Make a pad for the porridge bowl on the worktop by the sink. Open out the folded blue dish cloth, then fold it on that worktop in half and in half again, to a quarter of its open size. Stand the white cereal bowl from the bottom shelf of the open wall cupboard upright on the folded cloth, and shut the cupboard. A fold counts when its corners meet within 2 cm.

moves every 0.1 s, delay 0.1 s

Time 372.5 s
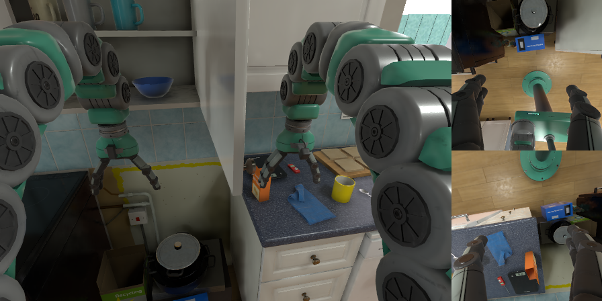C527 R543591386500600500400500493126t500425646i512574647m488574647e548515323 L437591378500600500600500507126t500575645i512426647m488426647e441515315

hold
R504503504500502500500t500506500i500494500m500494500
R510508510500505500500t500512500i500489500m500489500
R514513516500508500500t500511500i500489500m500489500
R516515519500509500500t500509499i500490499m500490499
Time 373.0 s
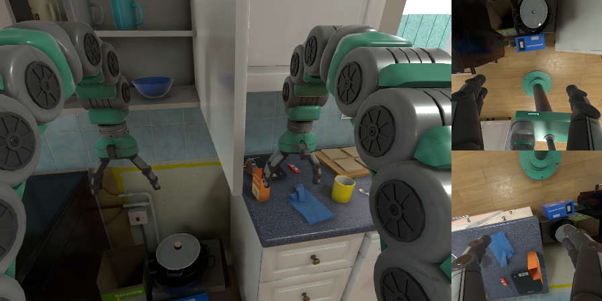C527 R546593388500600500400500497114t500434646i512565647m488565647e549516325 L437591378500600500600500507126t500575645i512426647m488426647e441515315

R517515520500510500500t500507500i500489500m500489500
R518515519500510500500t500506500i500489500m500489500
R518515519501510500500t500506500i500488500m500488500
R518516519501509500500t500506500i500489500m500489500
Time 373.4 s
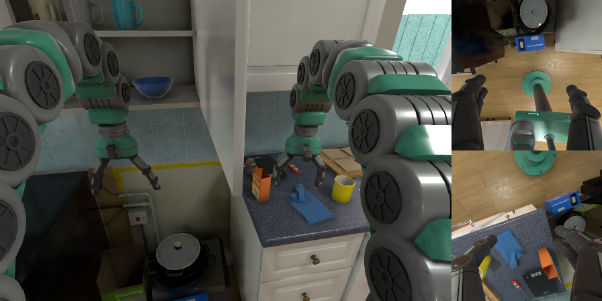C527 R553599396500600500401500511092t500443646i512552647m488552647e553520333 L437591378500600500600500507126t500575645i512426647m488426647e441515315

R517516519500509500500t500507500i500489500m500489500
R517515519500510499500t500508500i500488500m500488500
R517514519501510499500t500509500i500488500m500488500
R518515519501510500500t500509500i500488500m500488500
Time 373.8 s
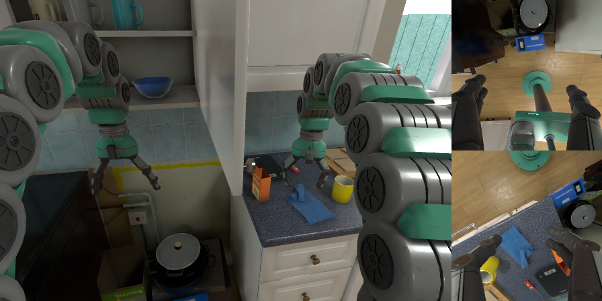C527 R560606404500600500403500525069t500452646i512538647m488538647e557525341 L437591378500600500600500507126t500575645i512426647m488426647e441515315

R517516519500509500500t500509500i500488500m500488500
R517516519500509500500t500509500i500488500m500488500
R517516518500510500500t500512500i500489500m500489500
R517517518501510500500t500512500i500494500m500494500
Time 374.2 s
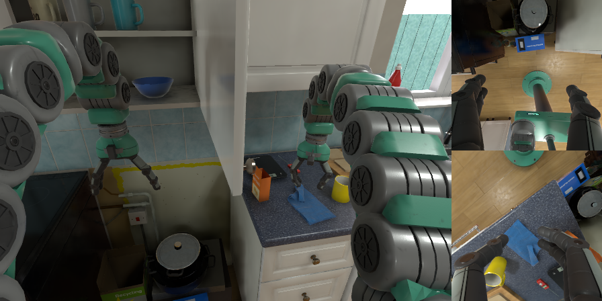C527 R567612412500600500407500538044t500463646i512524647m488524647e562532350 L437591378500600500600500507126t500575645i512426647m488426647e441515315

R515518518501510499500t500513500i500496500m500496500
R514518517501510499500t500510500i500499500m500499500
R513519516500509500500t500508498i500492498m500492498
R512520514500509500500t500503500i500499500m500499500
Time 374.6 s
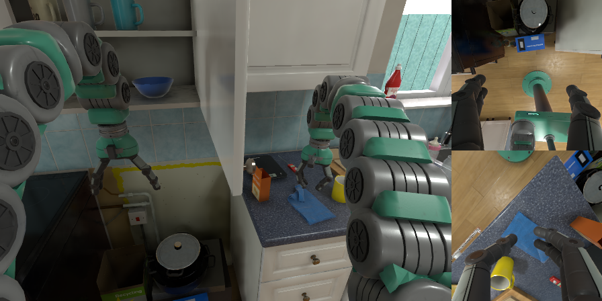C527 R574619420500600500414500551025t500477646i512519647m488519647e565538357 L437591378500600500600500507126t500575645i512426647m488426647e441515315

R511520513500509500500t500505499i500497499m500497499
R510518513501508500500t500502500i500502500m500502500
R509520513501508500500t500501500i500502500m500502500
R508521512500508500500
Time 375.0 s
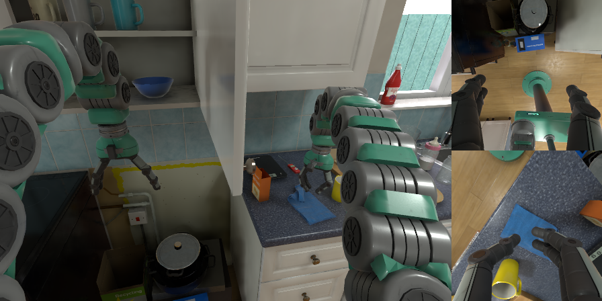C527 R578627425500600500421500561018t500481645i512516646m488516646e569545364 L437591378500600500600500507126t500575645i512426647m488426647e441515315

R507522511500508500500
R507522511501508500500
R507520510501508499500
R507519510500507499500
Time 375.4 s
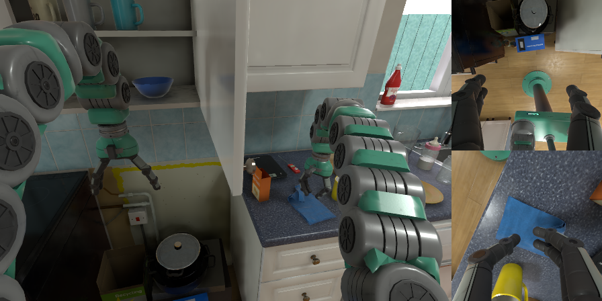C527 R581636430500600500428500570020t500481645i512518646m488518646e571552369 L437591378500600500600500507126t500575645i512426647m488426647e441515315

R504514507500505500500
R502507503
hold
hold
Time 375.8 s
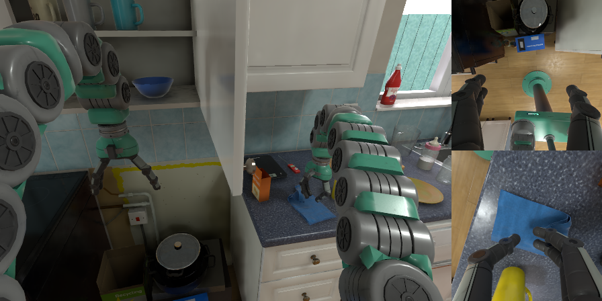C527 R583641432500600500433500574020t500481645i512518646m488518646e572557372 L437591378500600500600500507126t500575645i512426647m488426647e441515315

R500501500
R500505500502500502500
R501510500504500503500
R501513500504500503500
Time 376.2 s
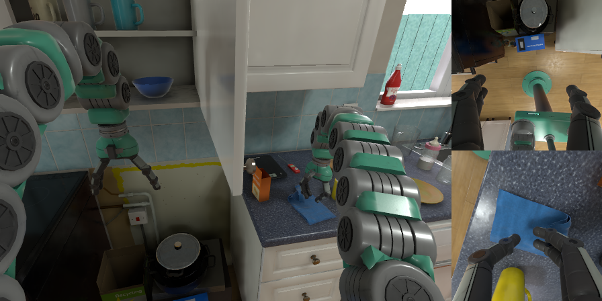C527 R583642432498600502433497574020t500481645i512518646m488518646e573557372 L437591378500600500600500507126t500575645i512426647m488426647e441515315

R501515501503500502500
R500515500
R500515500
R500514500
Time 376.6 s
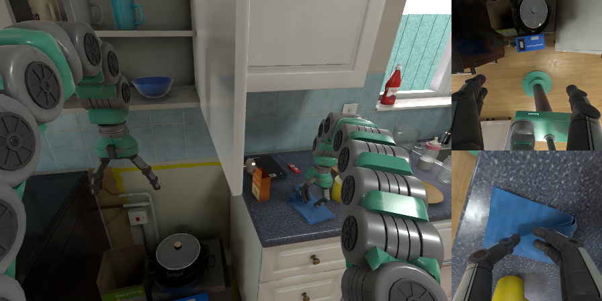C527 R583648433496600505433493574020t500481645i512518646m488518646e575558370 L437591378500600500600500507126t500575645i512426647m488426647e441515315

R500513500t500497500i500503500m500503500
R499508501
R498503502t500497500i500503500m500503500
R498503503499500500500t500494501i500504500m500504500
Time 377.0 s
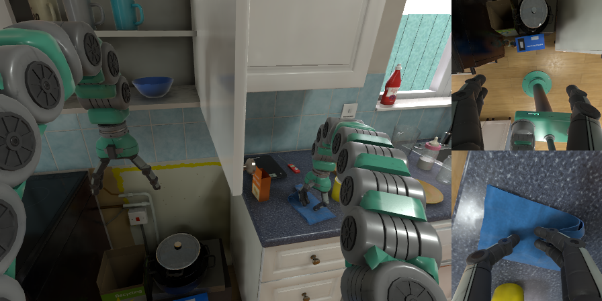C527 R583652433496600505433494574023t500480645i512520646m488520646e575560371 L437591378500600500600500507126t500575645i512426647m488426647e441515315

R498503503t500494501
R497503503499500499500t500491501i500506500m500506500
R497503503i500503500m500503500
R497502503t500488501i500506500m500506500
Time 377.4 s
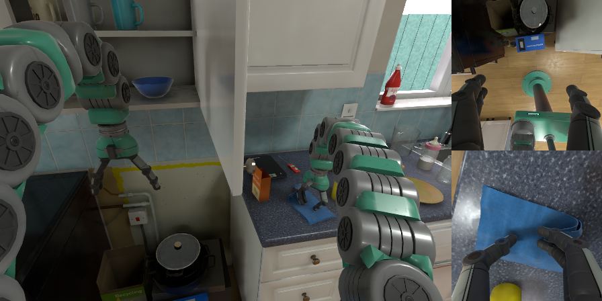C527 R582652434497600503433496574034t500474645i512525646m488525646e574561373 L437591378500600500600500507126t500575645i512426647m488426647e441515315

R498502502t500490501i500503500m500503500
R498502503500500500500t500487501i500507500m500507500
R498502503i500504500m500504500
R498502503t500487500i500507500m500507500
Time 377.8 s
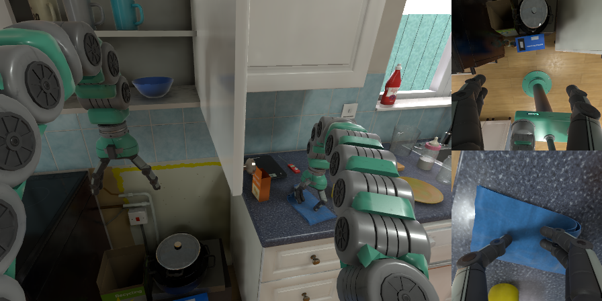C527 R581652435498600502433497574047t500466645i512531646m488530646e572562374 L437591378500600500600500507126t500575645i512426647m488426647e441515315

R498502503t500489501i500504500m500504500
R498502503t500487500i500506500m500507500
R498502503500500500500i500505500
R498502503t500490500i500506500m500506500
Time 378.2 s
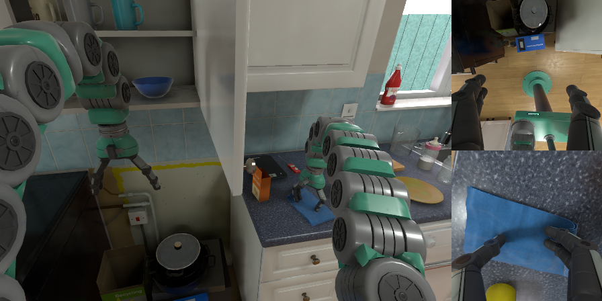C527 R580652436498600502433497574064t500455645i512536646m488537646e571563375 L437591378500600500600500507126t500575645i512426647m488426647e441515315

R497502502t500493500i500506500m500505500
R498502502t500493500i500506500m500506500
R498501502i500506500m500506500
R498501502t500495500i500506500m500506500
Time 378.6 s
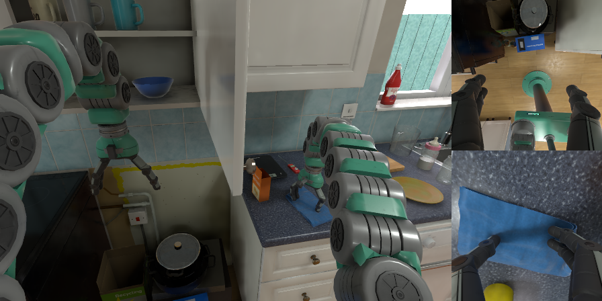C527 R579652438498600502433497574079t500447645i512543646m488543646e571564376 L437591378500600500600500507126t500575645i512426647m488426647e441515315

R497501502500500500500t500498500
R497501502t500497500i500505500m500506500
R497501503t500499501m500503500
R498501503t500496501i500507500m500507500
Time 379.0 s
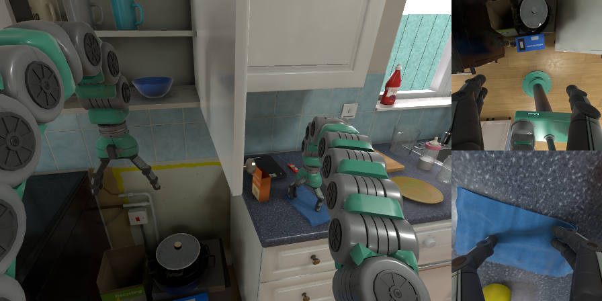C527 R578652438499600502433498574088t500443645i512548646m488549646e570565377 L437591378500600500600500507126t500575645i512426647m488426647e441515315

R497501503t500500501i500505500m500504500
R497501503t500497500i500510500m500509500
R497501504t500501500i500507500m500504500
R497501504t500495500i500513499m500507500
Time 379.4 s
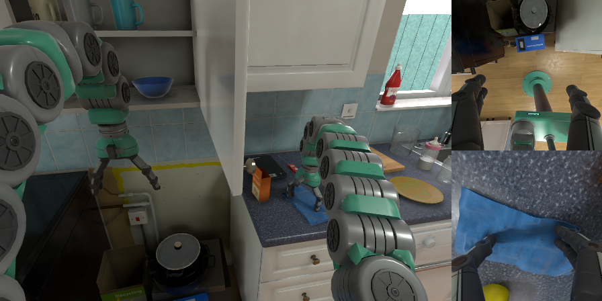C527 R577652439499600501433498574097t500440645i512553647m488555647e569565378 L437591378500600500600500507126t500575645i512426647m488426647e441515315

R497501504i500513499m500504500
Ri500513499
Ri500507499
Ri500499500
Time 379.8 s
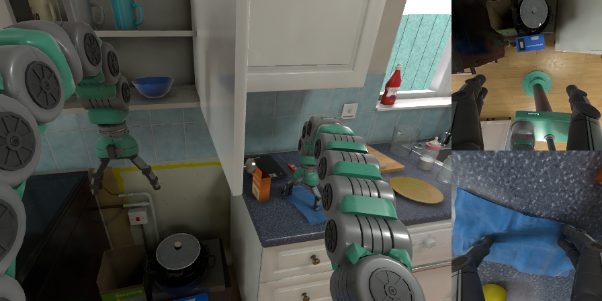C527 R576652440499600501433498574109t500436645i512566646m488560647e568566379 L437591378500600500600500507126t500575645i512426647m488426647e441515315

Ri500494501
Rt500506500i500497501m500498500
Rt500511501i500495502m500494501
R500501501t500510501m500496500
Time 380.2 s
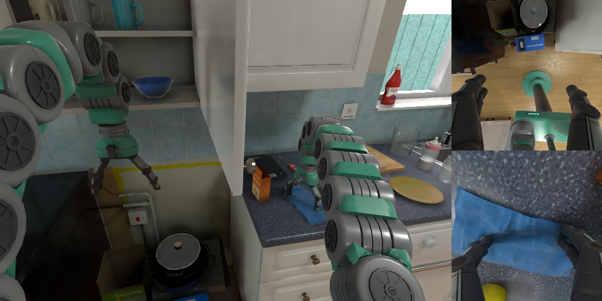C527 R576652440499600501433498574107t500437645i512564647m488559647e568566379 L437591378500600500600500507126t500575645i512426647m488426647e441515315

R498501503t500504501i500498500m500500501
R497502504t500494500i500503499m500508499
R497502503500500500500i500501499m500506499
R498501503t500492500i500506499m500508499
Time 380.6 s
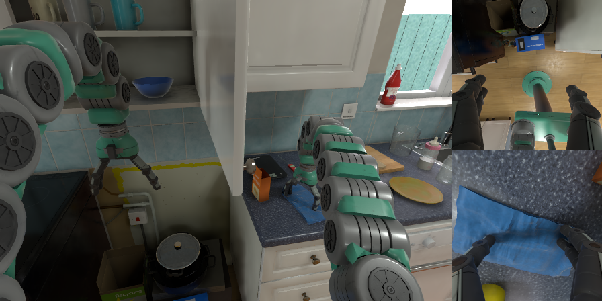C527 R575652441499600501433498574107t500437645i512563647m488560647e568567380 L437591378500600500600500507126t500575645i512426647m488426647e441515315

R498501503t500492500m500505500
R497501503i500506500m500505500
R497501502t500493499i500507500m500504500
R498501502t500496499m500504500
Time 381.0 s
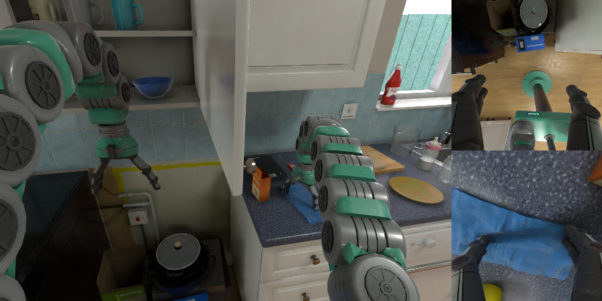C527 R574652442499600501433499574122t500429645i512569646m488567647e567568381 L437591378500600500600500507126t500575645i512426647m488426647e441515315

Rt500494499i500507499m500505500
R498500503500500500500m500505500
R497498504498500498500t500498500m500504500
R495497507497500497500t500501501i500498501
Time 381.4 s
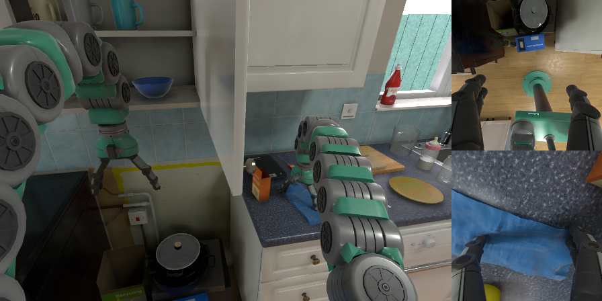C527 R573652443500600500433500574126t500423644i512577646m488573646e566569381 L437591378500600500600500507126t500575645i512426647m488426647e441515315

R492497509497500498500t500503501i500496501
R490497510498500498500m500499500
R489498512
R492492509501500499500t500506500i500495500m500494500
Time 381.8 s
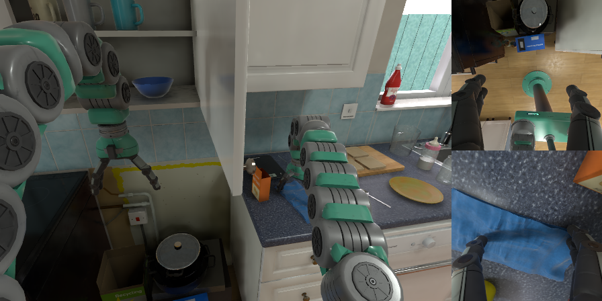C527 R570651447503600497433505574126t500426645i512573647m488574647e563575386 L437591378500600500600500507126t500575645i512426647m488426647e441515315

R496481504504500500500t500511500i500489500m500489500
R501474500505496500500t500512500i500488500m500488500
R504476498504490500500t500509500i500489500m500489500
R506486497502485500500t500507500i500489500m500489500
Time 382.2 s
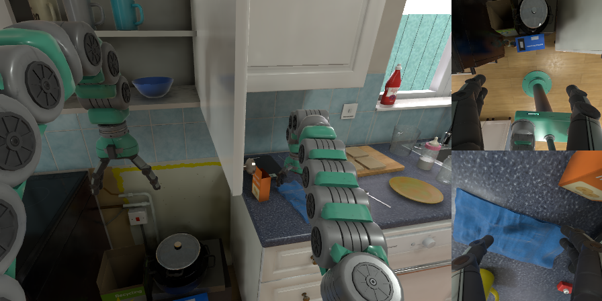C527 R569643449504600502430501571107t500437646i512561647m488562647e561572385 L437591378500600500600500507126t500575645i512426647m488426647e441515315

R506494497501482500500t500505500i500489500m500489500
R506498497500481501500t500505500i500489500m500489500
R506499497499480501500t500506500i500489500m500489500
R506499497499480500500t500508500i500495500m500496500
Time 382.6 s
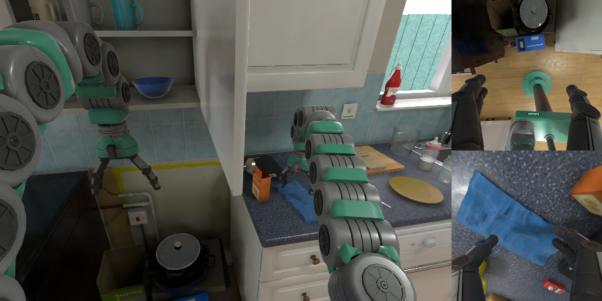C527 R572641447502600503414500551087t500444646i512548647m488548647e564568382 L437591378500600500600500507126t500575645i512426647m488426647e441515315

R506500497499480500500t500509500i500495500m500495500
R506500496499480500500t500509500m500496500
R507500496499480500500t500498500i500498500m500498500
R507500496499481500500t500502500i500494500m500495500
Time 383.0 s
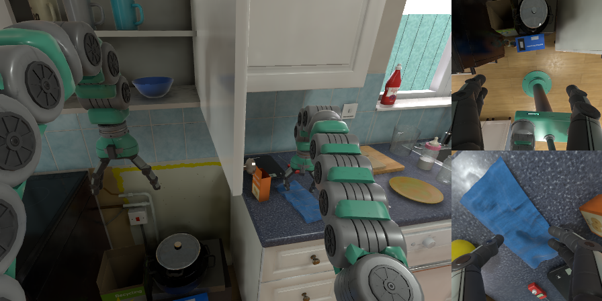C527 R574641446502600503403501525071t500454646i512542647m488542647e566567382 L437591378500600500600500507126t500575645i512426647m488426647e441515315

R507501497499481501500i500499500m500499500
R507501497499480501500t500504500
R506501497499480500500t500504500
R505500497499481500500i500497500m500497500
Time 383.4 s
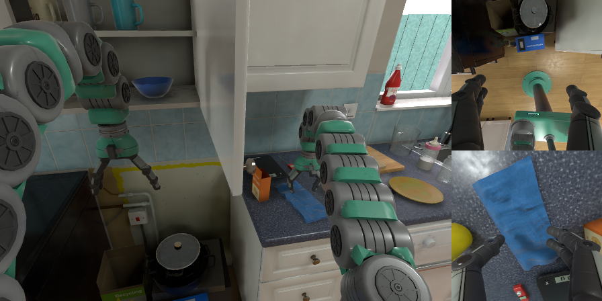C527 R577641444500600502400500496068t500455646i512540647m488541647e570567381 L437591378500600500600500507126t500575645i512426647m488426647e441515315

R506500497499482500500t500508499i500493499m500493499
R506500497499485500500t500501500i500501500m500501500
R504500498499489500500t500499500m500503500
R502500499499493500500
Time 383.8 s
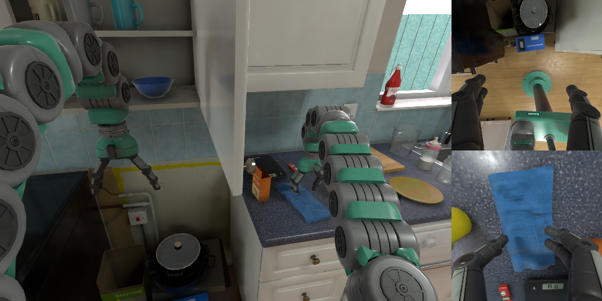C527 R579641443500600500404500473061t500460646i512538647m488538647e572567381 L437591378500600500600500507126t500575645i512426647m488426647e441515315

hold
hold
hold
hold
R497505498501499501500
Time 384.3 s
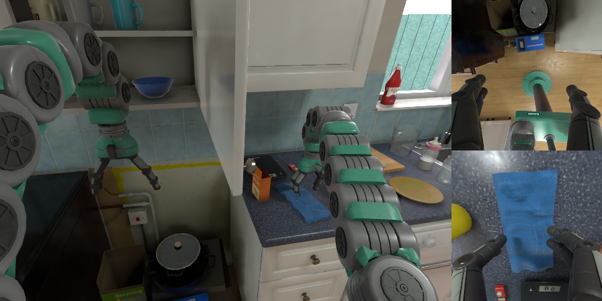C527 R579641443500600500405500469065t500458646i512541647m488541647e572567381 L437591378500600500600500507126t500575645i512426647m488426647e441515315

R495511495500498501500
R495514494
R497516496
R499514499
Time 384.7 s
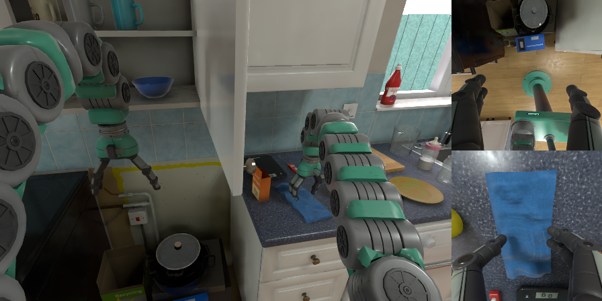C527 R578645441499600499406499467065t500458646i512541647m488541647e571566380 L437591378500600500600500507126t500575645i512426647m488426647e441515315

R500514499
R500514499
R499513499
R495508499501502500500
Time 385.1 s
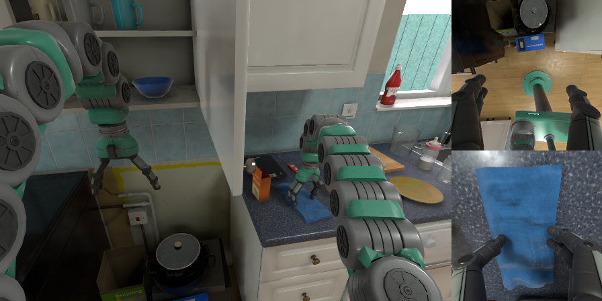C527 R578651441499600499406499467065t500458646i512541647m488541647e571568380 L437591378500600500600500507126t500575645i512426647m488426647e441515315

R491502497501505500500
R487502494500508500500
R486502493500509500500
R485502492500509500500
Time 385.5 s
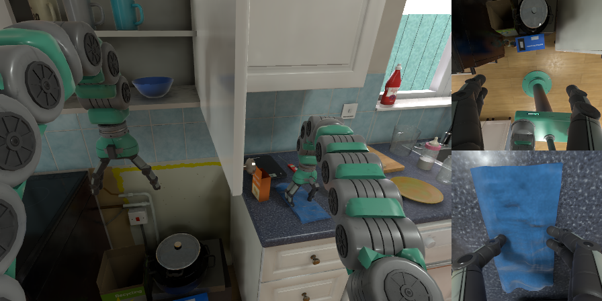C527 R574652440499600500403499475065t500458646i512540646m488540646e569567379 L437591378500600500600500507126t500575645i512426647m488426647e441515315

R485502493500509499500
R485502493500509499500i500502500m500501500
R485502493499509500500
R485502492499509500500m500502501
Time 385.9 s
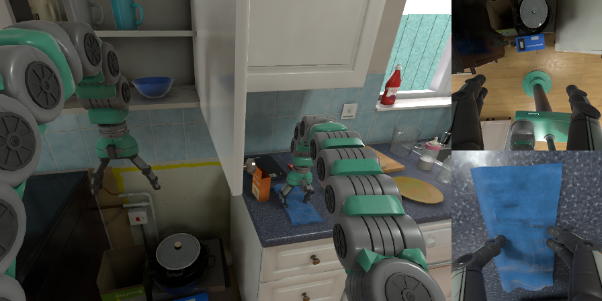C527 R568652437499600501401500487065t500458646i512540646m488540646e564563377 L437591378500600500600500507126t500575645i512426647m488426647e441515315

R485502493500509500500
R487502493500508500500
R489500495500507500500t500503500i500498501m500498501
R492491497t500508500i500491501m500492500
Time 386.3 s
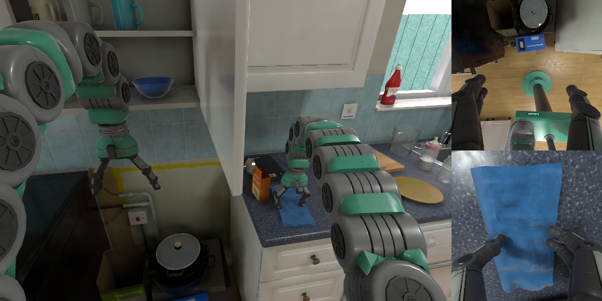C527 R563652434499600500400499499066t500458646i512541646m488540647e561561375 L437591378500600500600500507126t500575645i512426647m488426647e441515315

R494480498501502499500t500512500i500488500m500488500
R487475499506501499500t500512500i500488500m500488500
R477477499511500499500t500502500i500499500m500499500
R476483499512500500500t500506499i500495499m500495499
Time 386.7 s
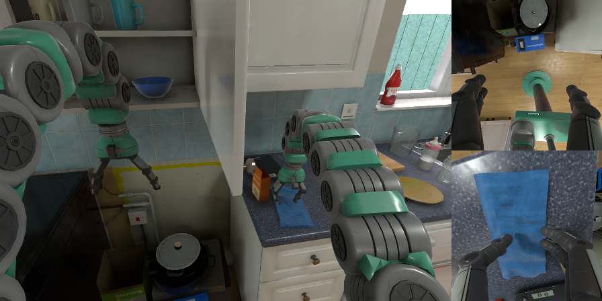C527 R558645433500600506400500502042t500470646i512529647m488529647e557556371 L437591378500600500600500507126t500575645i512426647m488426647e441515315

R481488499510500500500t500503500i500497500
R491495499t500502499i500498499m500498499
Rt500506498i500495499m500495499
R499500500500500500500t500501500i500499500m500500501
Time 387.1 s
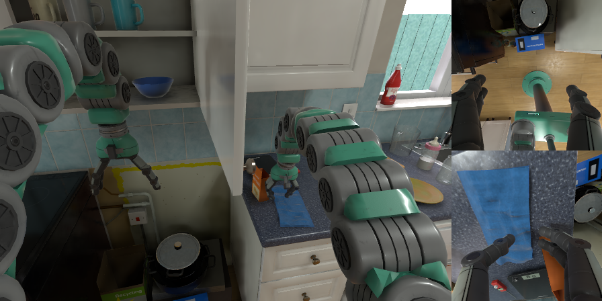C527 R552640434500599517400500502037t500472645i512527646m488526646e551549363 L437591378500600500600500507126t500575645i512426647m488426647e441515315

Rt500504500i500497500m500498500
R500502500t500500501i500499501m500499501
R502506500499499502500t500503500i500498500m500497500
R503510501498499504500t500499500i500500501m500499500
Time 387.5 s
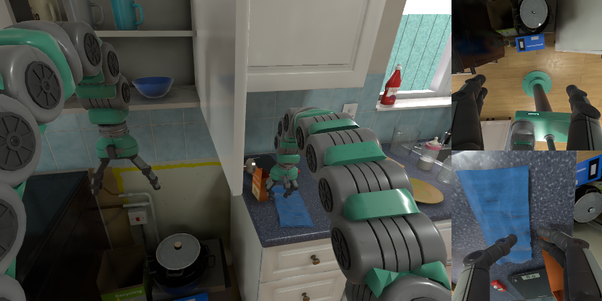C527 R552641434500598517400500502031t500476645i512524646m488524647e550549363 L437591378500600500600500507126t500575645i512426647m488426647e441515315

R503513501497500505500
R502515501498500504500m500501500
R502515501
R501515500i500500499
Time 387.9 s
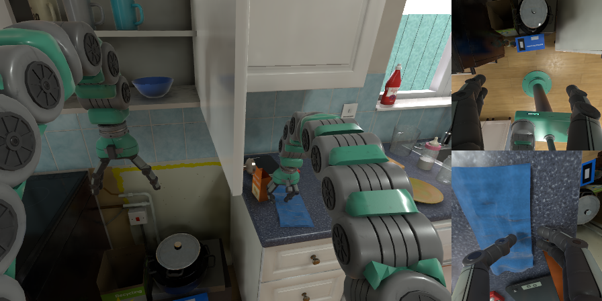C527 R552646434494599514400494501032t500475645i512524647m488524647e555552366 L437591378500600500600500507126t500575645i512426647m488426647e441515315

R500514500
R500513500t500502501i500497500m500498500
R500508500t500501500i500498500
R500503500500500501500t500505499i500495499m500495499
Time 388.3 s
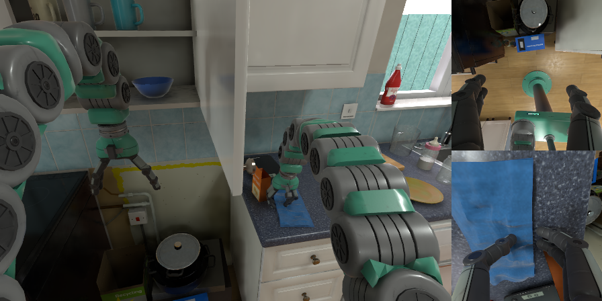C527 R553652434494599514400494501030t500476645i512523647m488523647e555555367 L437591378500600500600500507126t500575645i512426647m488426647e441515315

Rt500504500i500496500m500496500
R500501501500499501500t500502500i500498500m500498500
R500501501500499501500t500499501
Rt500499501
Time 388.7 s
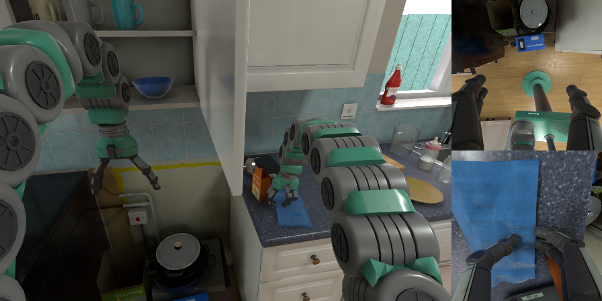C527 R552652434493599514400493500023t500480645i512520646m488520646e556555367 L437591378500600500600500507126t500575645i512426647m488426647e441515315

Rt500504499i500496499m500496499
Rt500500501i500498500m500498500
Rt500503501i500496501m500496501
Rt500502501i500496501m500497501
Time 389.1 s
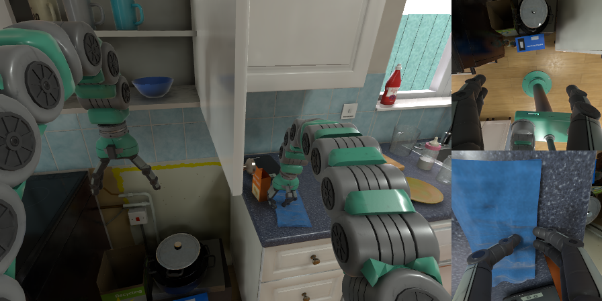C527 R552652434493599514400492500019t500481645i512517646m488517646e556555367 L437591378500600500600500507126t500575645i512426647m488426647e441515315

R501501500t500501500i500499500m500499500
Rt500505498i500496498m500496498
Rt500509497i500492497m500492497
Rt500512496i500490497m500490497
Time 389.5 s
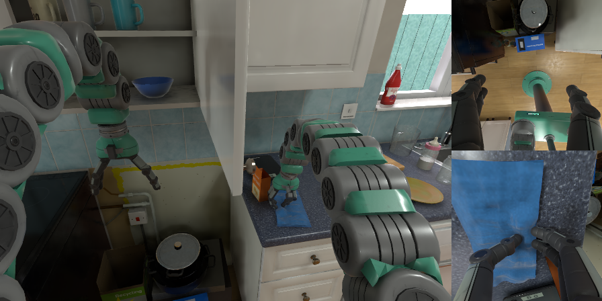C527 R553652434492599514400492500011t500485644i512514646m488514646e556555367 L437591378500600500600500507126t500575645i512426647m488426647e441515315

hold
Rt500506498i500495498m500495498
Rt500505499i500496499m500496499
Ri500495499m500496499
R500501500
Rt500505498i500494498m500495499
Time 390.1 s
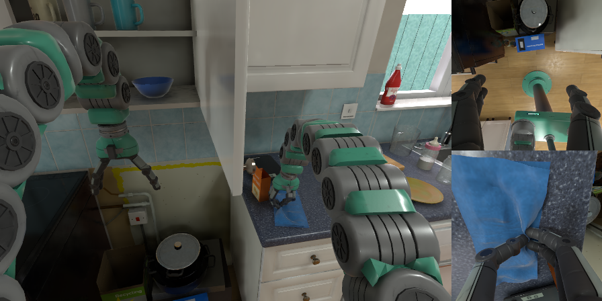C527 R553652434492599514400492500000t500494642i512507645m488507644e556555367 L437591378500600500600500507126t500575645i512426647m488426647e441515315

Rt500506498
Ri500494498m500494498
Rt500507497
Ri500493498m500494498
hold
Ri500493497
Rt500510495i500491496m500492496
Rt500516491i500486493m500487494
R500501500t500517491i500485493m500486494
hold
Rm500486493
R500499500t500517490
R500497500
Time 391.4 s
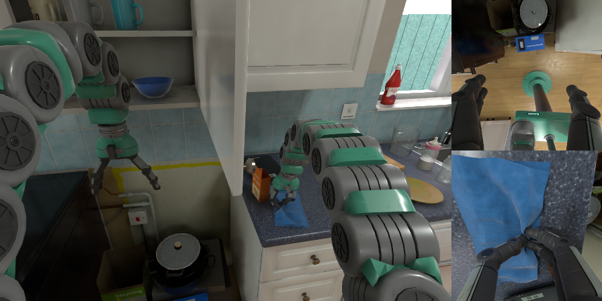C527 R553652434492599514400492500000t500494643i512506645m488505645e556555367 L437591378500600500600500507126t500575645i512426647m488426647e441515315

R502495500
R503494500
R505492500
R505490500
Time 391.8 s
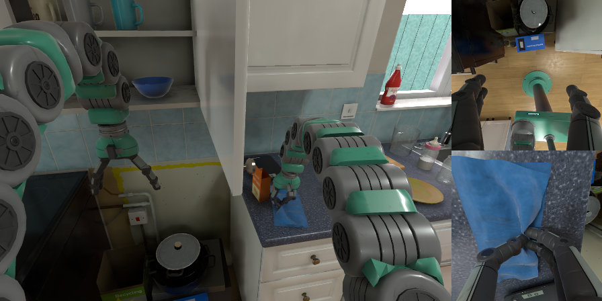C527 R553650434492599514400492500000t500494643i512506645m488505645e557554367 L437591378500600500600500507126t500575645i512426647m488426647e441515315

R507487500
R507487500
R505492499
hold
